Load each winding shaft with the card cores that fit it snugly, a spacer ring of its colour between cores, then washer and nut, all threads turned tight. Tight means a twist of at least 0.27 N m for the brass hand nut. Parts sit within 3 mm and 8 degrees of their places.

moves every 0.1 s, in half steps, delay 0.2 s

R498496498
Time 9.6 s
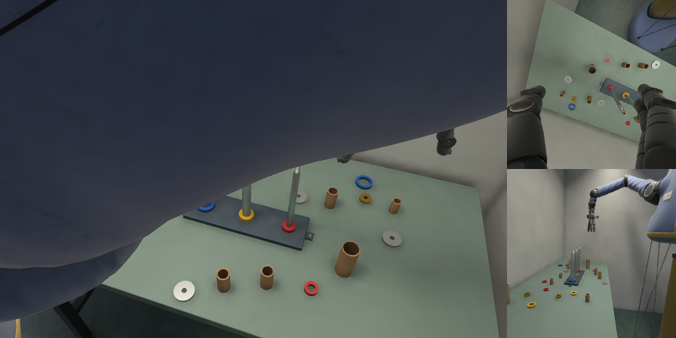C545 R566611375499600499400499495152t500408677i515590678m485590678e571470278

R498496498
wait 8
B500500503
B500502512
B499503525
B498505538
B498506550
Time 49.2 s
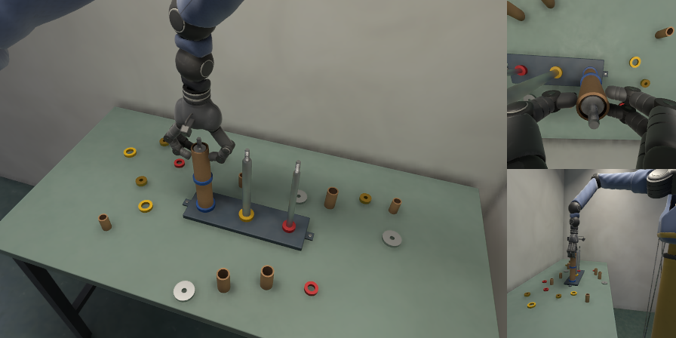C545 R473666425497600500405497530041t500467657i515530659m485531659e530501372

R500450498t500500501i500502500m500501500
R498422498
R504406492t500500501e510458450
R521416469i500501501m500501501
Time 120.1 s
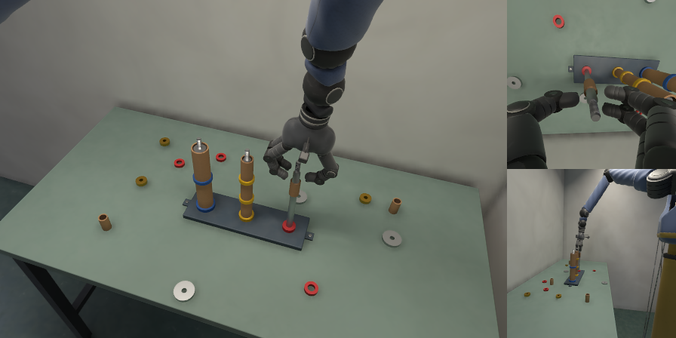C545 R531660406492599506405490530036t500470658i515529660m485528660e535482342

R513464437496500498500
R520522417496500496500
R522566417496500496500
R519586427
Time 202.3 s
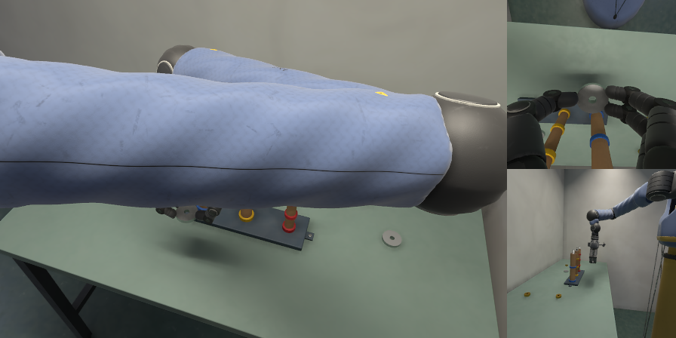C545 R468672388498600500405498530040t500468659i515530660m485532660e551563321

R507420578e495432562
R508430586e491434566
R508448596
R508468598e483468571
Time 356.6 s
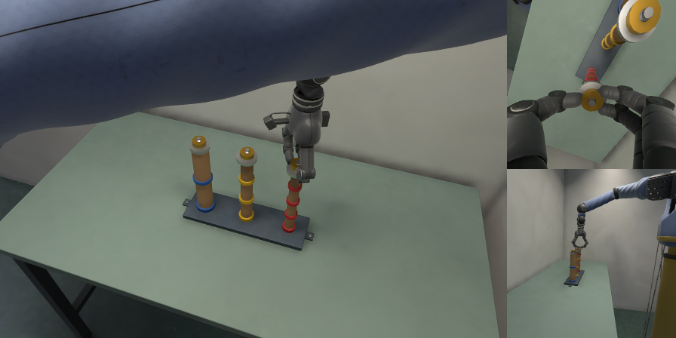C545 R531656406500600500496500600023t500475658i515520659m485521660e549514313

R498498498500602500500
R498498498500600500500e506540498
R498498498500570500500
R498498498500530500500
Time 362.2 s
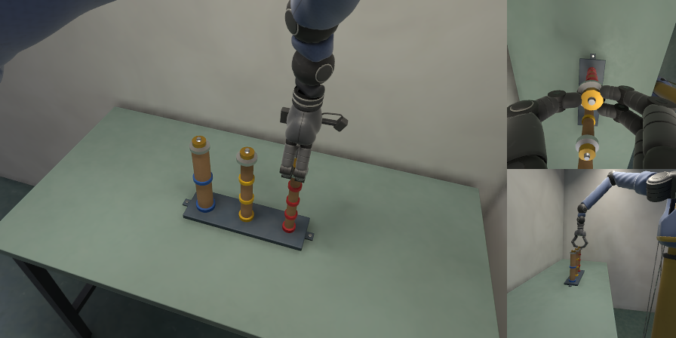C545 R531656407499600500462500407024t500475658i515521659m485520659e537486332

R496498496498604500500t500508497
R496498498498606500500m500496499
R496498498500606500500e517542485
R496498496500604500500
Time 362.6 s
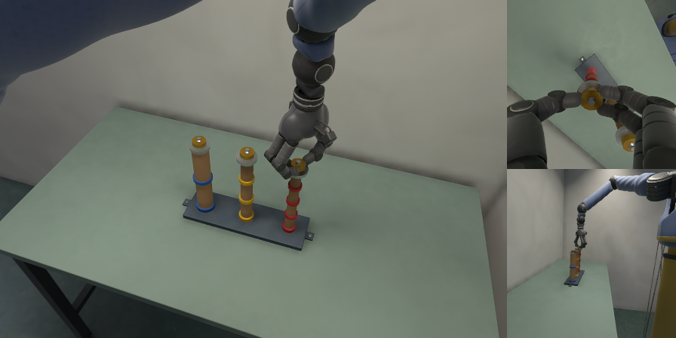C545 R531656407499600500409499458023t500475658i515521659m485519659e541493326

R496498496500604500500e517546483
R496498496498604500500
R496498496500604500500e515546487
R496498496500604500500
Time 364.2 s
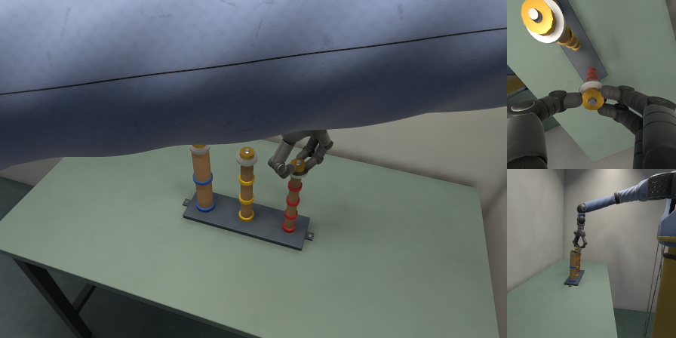C545 R531656406499600500583501555023t500476658i515522660m485520660e551523309

hold
Rt500506498m500495498
R498498500t500503499i500497499m500497499
R498498502500496500500t500499500i500500501m500500501
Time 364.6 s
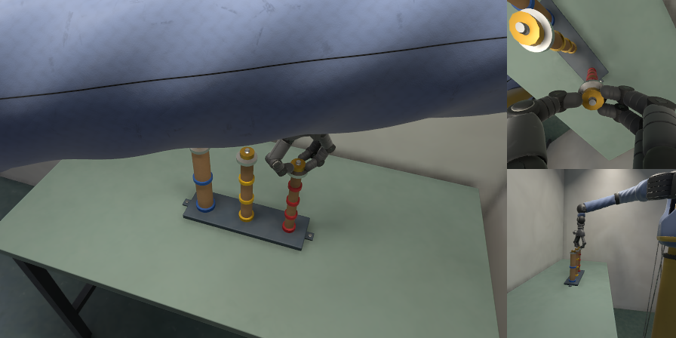C545 R531656406499600500588501548023t500476658i515522660m485520660e551524308

R498496502502494500500t500498500i500502500m500502500
R498498502502492498500t500498500i500503500m500503500e500506508
R498498500500486498500t500497500i500504500m500505500
R496498500500478500500t500496500i500506500m500507500
R496496500500454500500t500496500i500504500e499492512
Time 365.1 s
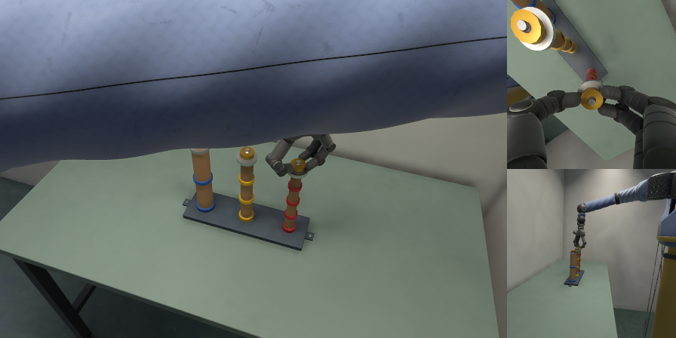C545 R531656407500600500586500551027t500473659i515523660m485522660e551524308

R498496500500422500500t500499500
R498496500500402500500m500501500e495472520
R496498500500396498500
R496498502500396498500e493470526
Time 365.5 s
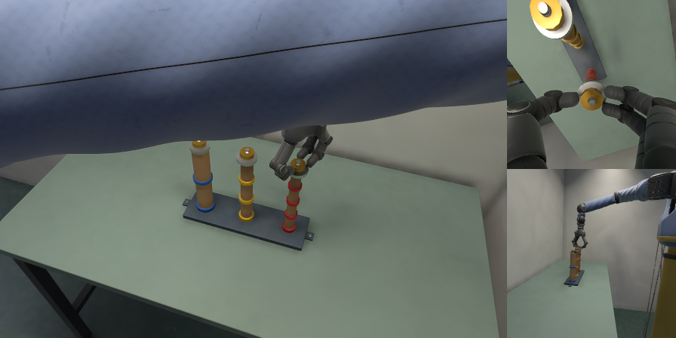C545 R531656407500600500565500576036t500469658i515528660m485528660e551521310

R496496500500396500500
R498496500500396500500e493472522
R496496500500396500500
R496498500500396500500e491472526
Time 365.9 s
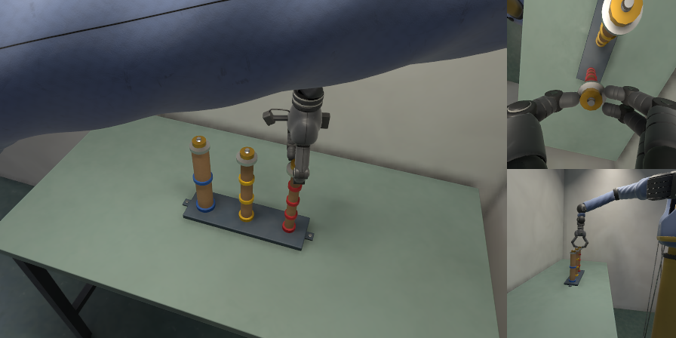C545 R531656407500600500496500600036t500470658i515528660m485528660e549514313

R496498500500396498500
R498498500502394498500e489472527
R496496500500394500500
R498496500500396500500e487472531
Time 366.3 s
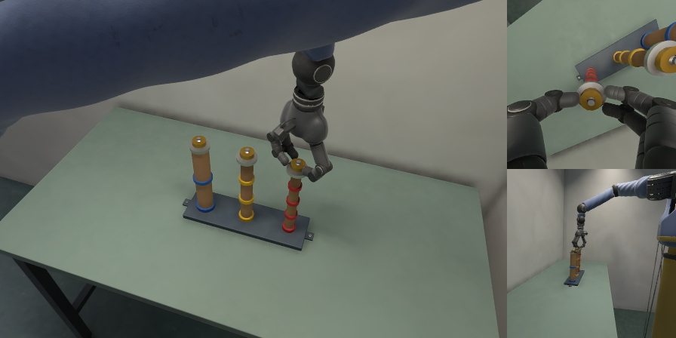C545 R531656407500600500429500570036t500470658i515528660m485528660e547506317

R498496500500396500500
R498496500502396500500e485472531
R496496500502396498500e485474533
R496498500500396498500
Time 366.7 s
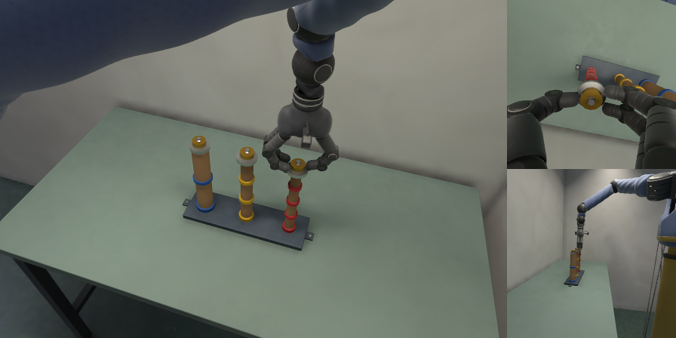C545 R531656407499600500400499502036t500470659i515528660m485528660e544498322

R496498500500394498500e484476539
R498498500500394500500
R498496500500396500500e483478533
R498496500500396500500
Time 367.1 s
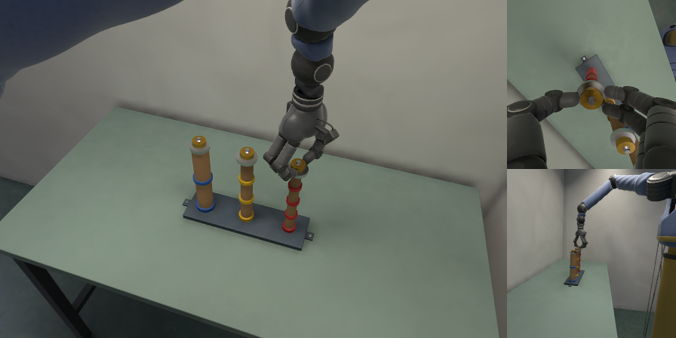C545 R531656407500600500426500433036t500470659i515528660m485528660e540491328

R496496500500396500500e484478535
R498496500502396498500
R498498500502418498500
R498498498500458500500
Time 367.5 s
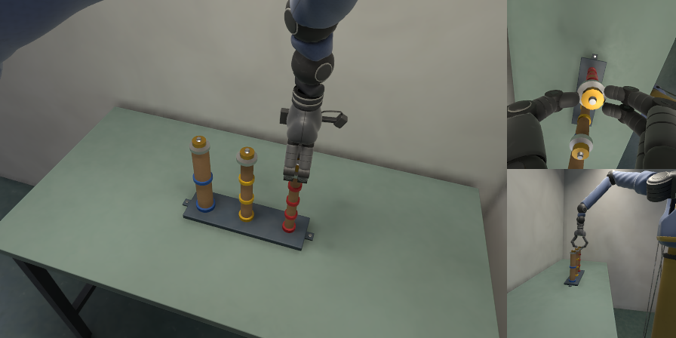C545 R531656407499600500491499400036t500470659i515528660m485528660e536485334

hold
hold
hold
R498498498500502500500t500505500i500495500m500495500
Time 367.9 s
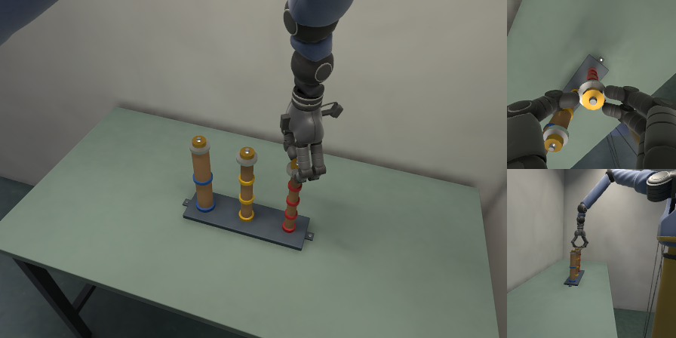C545 R531656407500600500529500404036t500470659i515528660m485528660e534481337

R498498496500504500500
R500498498500508500500t500505500i500495500m500495500
R500498498500510500500t500498500i500495500m500495500
R498498498500516500500i500499500m500495500
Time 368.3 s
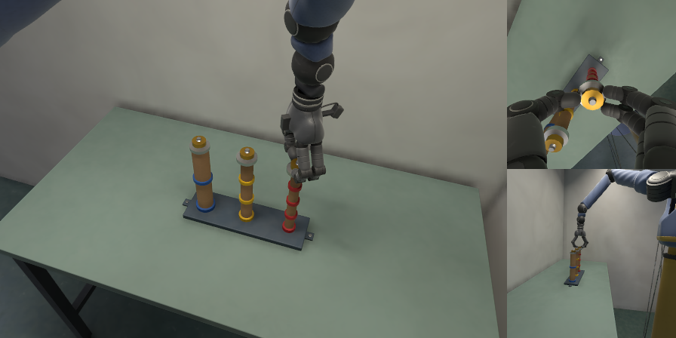C545 R531656407499600500527500404029t500473659i515525660m485525660e534481337

R498498498500526500500m500495500e510520498
R498498500500552500500t500503499i500498499m500499499
R498498500500578500500t500509496i500493497m500495497
R498498500500594500500t500514494i500489495m500491495e523538479
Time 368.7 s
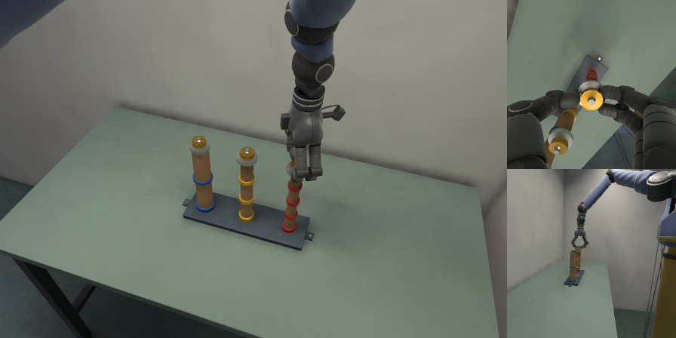C545 R531656406499600500515500401028t500471659i515523660m485521660e535483336

R498496500498596500500t500515493i500489495m500488494
R498496498498588500500t500513494
R498496498500582500500t500512495i500490496m500489496e515532487
R496496498500580500500
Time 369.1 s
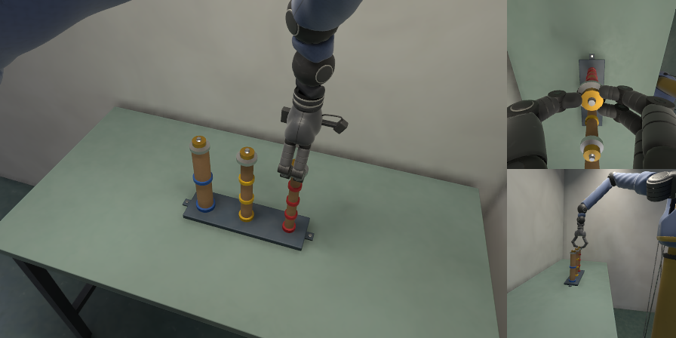C545 R531656407499600500456499410022t500475658i515520659m485520659e538488330

R498496498500574500500t500513494i500489496m500488495
R498496498500546500500t500514493i500489495e510524498
R496496498500518500500m500488494
hold
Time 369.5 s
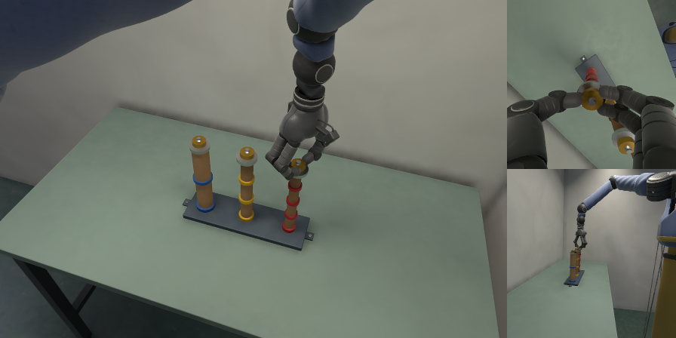C545 R531656407499600500415499448022t500476658i515519659m485520660e541493326

hold
R496496498500518498500m500487494
R498496498500536498500t500515492i500488494
R498496498500554500500
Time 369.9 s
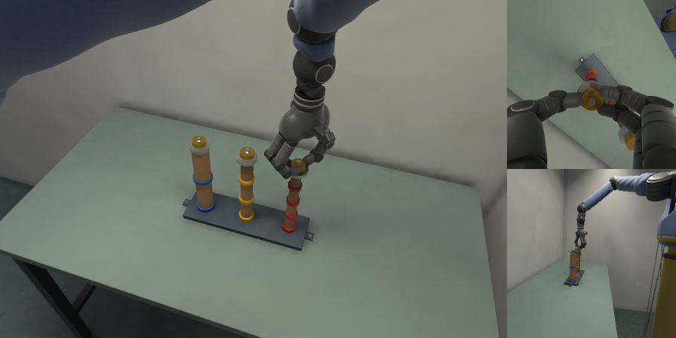C545 R531656407499600500411499454022t500476658i515519659m485520660e542494325

R498496498500570500500e514534489
R498496498500578500500
R498496500500576500500
R496496500500550500500
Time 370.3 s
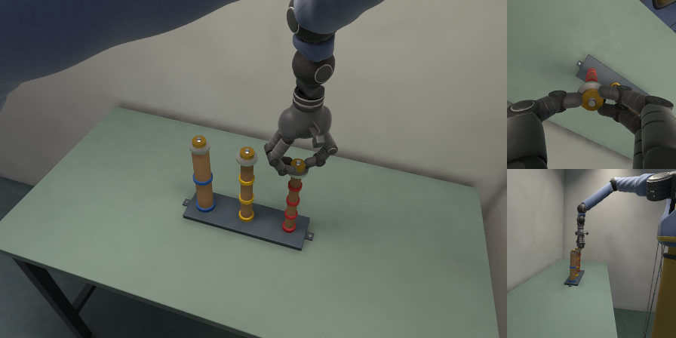C545 R531656406500600500401500487021t500476658i515518659m485520660e543497323

R496496502m500485493
hold
hold
hold
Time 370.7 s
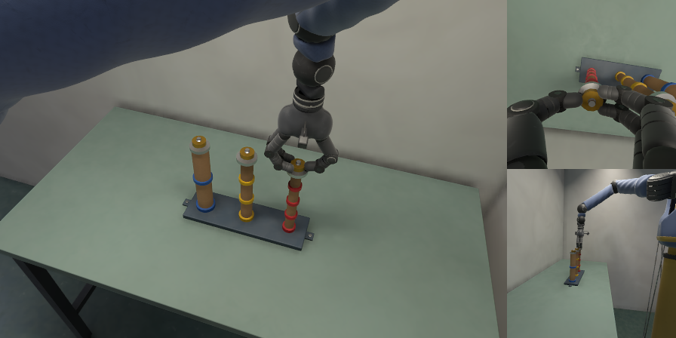C545 R531656406499600500402499522021t500476658i515518659m485520660e545500321

R498496502500518500500
R498496502500534500500t500516492i500488494m500485492e508522500
R498496502500554500500
R498496502500570500500
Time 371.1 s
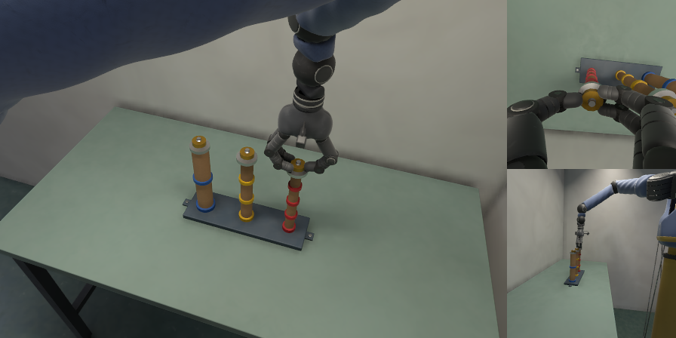C545 R531656406499600500405499530021t500476658i515518659m485520660e545501320

R498496502500580500500m500484492e510534496
R498496504500578500500
R502496508500552498500t500518491i500489494m500481492
R504496508500524500500
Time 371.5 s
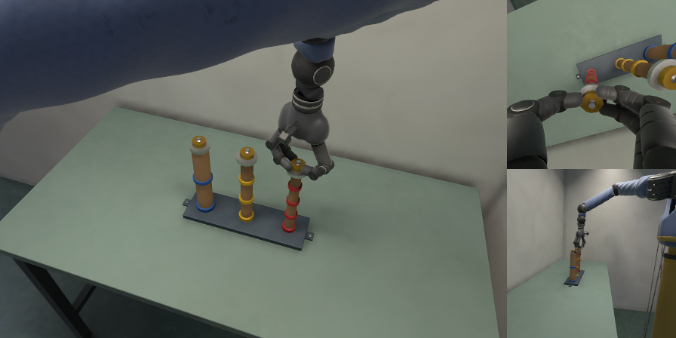C545 R530656405499600500428499569020t500476658i515514659m485523660e547505317

hold
hold
R506496508498504500500t500513493i500494496m500485494
R506494508t500505498i500498499m500494499
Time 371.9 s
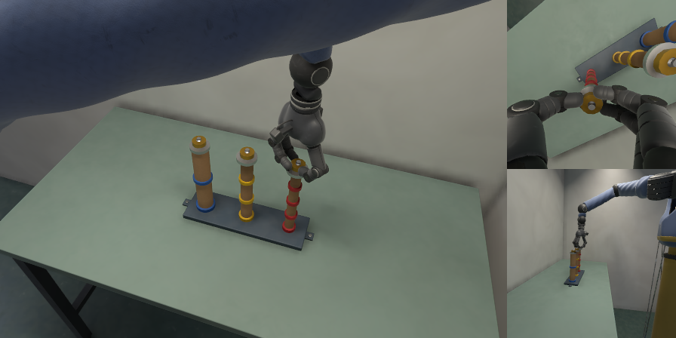C545 R530656405500600500439499579018t500477658i515512658m485523660e547508316

Rt500499500i500501500m500500501
R508494508t500498500i500502500m500502500
Rt500497500i500503499m500503500
Rt500496500i500504499m500503499
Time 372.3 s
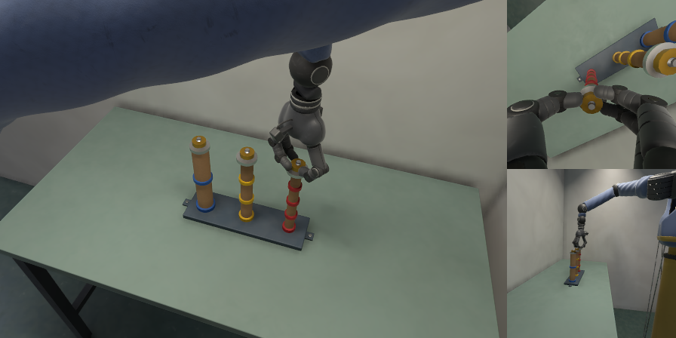C545 R530656405500600500439500579021t500475658i515513659m485524661e547507316

R506494508t500488501i500521499m500511500
R506490510t500487507i500533509m500517510
R504472506t500488509i500534510m500513510
R496452494i500515508m500506506e497486486
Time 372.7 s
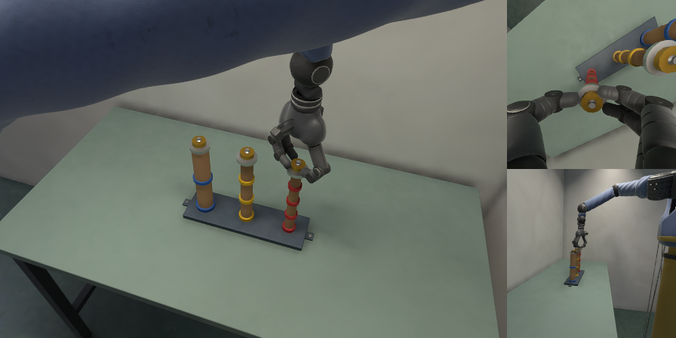C545 R531655406500600500440500580038t500467659i515523659m485531661e547507316

R485428471i500500503e494472460
R478416447i500493501e489462440
R475418429t500499500e485454431
R473428425t500500499e485460429
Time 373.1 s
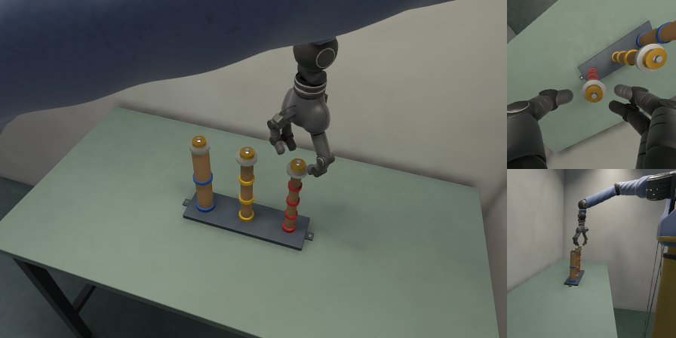C545 R530645403500600500440500580062t500458668i515544669m485541669e546503311

R477446437
R482464457
R489482478
Rt500500501
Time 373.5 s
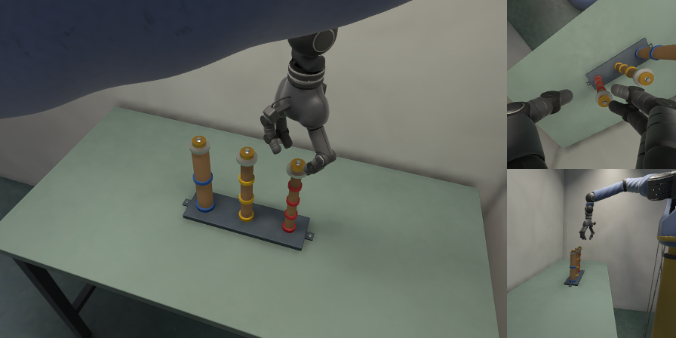C545 R525631389500600500440500580060t500458667i515541669m485541669e543494295

hold
hold
hold
hold
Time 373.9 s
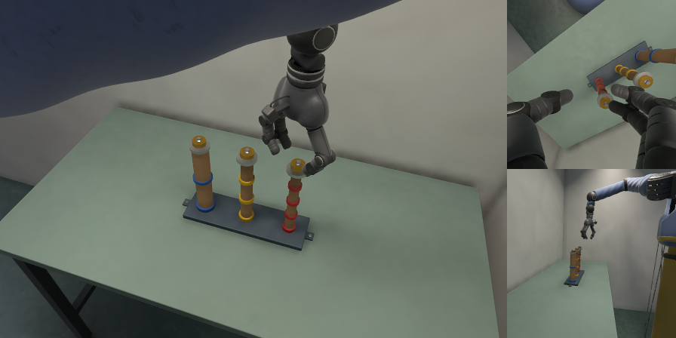C545 R525630388499600500440500580060t500458668i515540669m485541669e542492292

R496496498
hold
hold
hold
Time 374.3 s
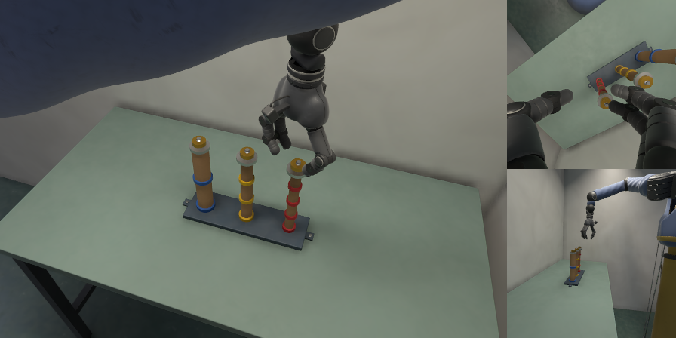C545 R525630387499600500440500580060t500458668i515540669m485541669e542492292

hold
hold
hold
hold
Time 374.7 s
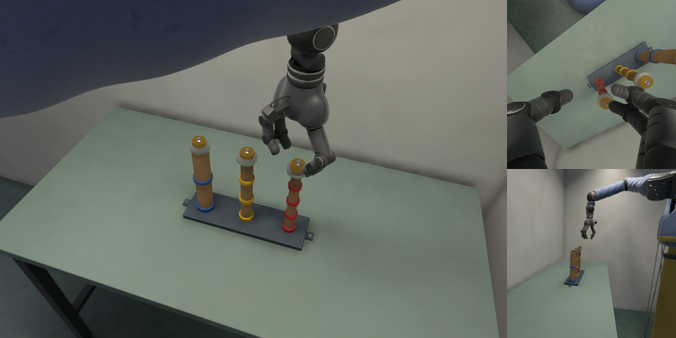C545 R525630387499600500440500580060t500458668i515540669m485541669e542492292

hold
hold
hold
hold
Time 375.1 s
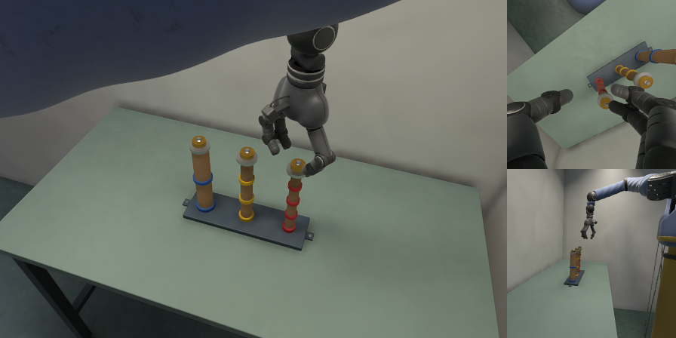C545 R525630387499600500440500580060t500458668i515540669m485541669e542492292

done
